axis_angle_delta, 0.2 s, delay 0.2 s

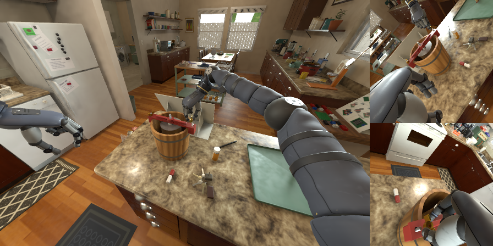R 623 -104 1161, 0 0 -100, -31 95 0, 5, tips 16 34 124, 16 62 125, 7 45 65, -10 43 58, -21 41 53. L 418 300 1244, 0 0 -100, -62 78 0, 30, tips 15 -24 124, 24 -69 125, 6 -69 125, -10 -40 66, -21 -39 59. Base. Camera 136 -11 1514, 79 -10 -61, -12 -99 0

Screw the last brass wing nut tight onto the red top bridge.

right position: -0.5 -0.7 -0.5; gripper: 0.0; thumb: 0.1 0.5 -0.1; index: 0.0 -0.5 -0.1; middle: 0.0 0.0 0.0; ring: 0.0 0.0 0.0; little: 0.0 0.0 0.0
left position: 0.0 0.1 0.0; gripper: 2.9; thumb: 0.0 -0.1 0.0; middle: -0.1 0.0 -0.1; ring: 0.0 0.0 0.0; little: 0.0 0.0 0.0
base: 0.0 0.0 0.0
